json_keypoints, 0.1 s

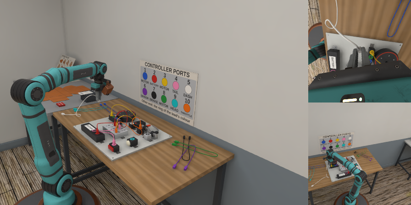R 491 149 179, -1 11 -99, 98 20 1, 12. Base. Camera -463 -1189 725, 72 61 -33, 66 -75 3
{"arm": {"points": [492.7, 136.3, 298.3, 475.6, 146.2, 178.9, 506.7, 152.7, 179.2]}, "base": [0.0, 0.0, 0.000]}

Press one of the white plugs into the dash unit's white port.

{"arm": {"points": [500.6, 51.8, 312.2, 496.9, 89.9, 198.0, 516.7, 87.1, 198.2]}, "base": [-0.1, 0.0, 0.000]}
